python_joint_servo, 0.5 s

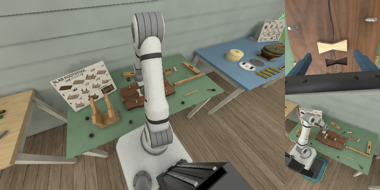R joints 15 32 121 -2 27 -98, 493 -115 108, 0 -1 -100, 100 -8 0, 100. Torso joints 535. Base. Camera -12 117 777, 52 -27 -81, -46 -89 0
arm.servo_j([0.253, 0.562, 2.107, -0.032, 0.468, -1.719])
arm.gripper.move(0.100)
torso.move(0.535)
base.move(0.000, 0.000, 0.000)

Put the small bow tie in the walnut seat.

arm.servo_j([0.252, 0.499, 2.102, -0.027, 0.540, -1.722])
